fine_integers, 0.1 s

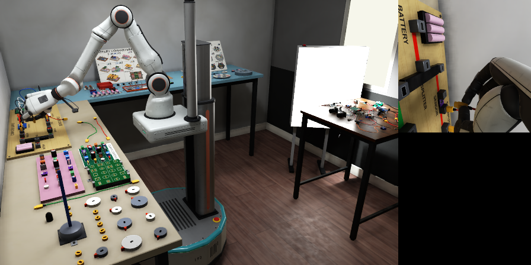R 674 -205 953, 35 -66 -66, 91 40 9, 0, tips 25 54 154, 26 78 156, 9 64 89, -15 61 79, -31 59 72. Base. Camera 606 1560 1516, -41 -82 -39, -89 45 -2
67374,-20471,95286,13266,19368,-4924,0,2482,5364,15397,2629,7844,15571,937,6393,8897,-1467,6099,7908,-3118,5942,7183,0,0,0

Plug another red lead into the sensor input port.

69176,-21195,95257,14025,18061,-5846,13,2680,6916,14635,2915,6262,14653,938,6401,8898,-1506,6152,7869,-3003,5866,7269,9,23,0
